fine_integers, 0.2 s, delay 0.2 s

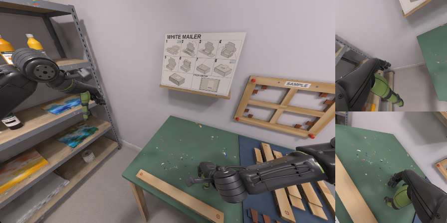R 369 -140 62, 0 -1 -100, 100 1 0, 34, tips 15 22 124, 24 71 125, 6 71 125, -10 40 66, -21 39 59. L 502 330 338, 1 0 -100, -100 0 -1, 96, tips 15 12 123, 21 -106 124, 4 -106 125, -13 -107 122, -28 -104 102. Base. Camera 112 4 587, 84 4 -54, 5 -100 0
36912,-14004,6236,22062,22331,-99,3416,1506,2217,12443,2350,7117,12528,627,7149,12540,-965,4030,6636,-2077,3898,5940,50190,32958,33757,-22126,22205,-118,9600,1503,1197,12309,2111,-10565,12424,400,-10618,12530,-1255,-10691,12154,-2815,-10436,10223,0,0,0

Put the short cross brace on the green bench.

38693,-21409,6239,18913,25101,-71,3574,1489,2111,12454,2363,7171,12537,624,7195,12552,-969,4036,6671,-2135,3903,5997,50197,33008,33752,-22142,22206,-131,9600,1500,1196,12309,2112,-10564,12424,400,-10617,12531,-1257,-10692,12153,-2816,-10435,10223,-6,6,1
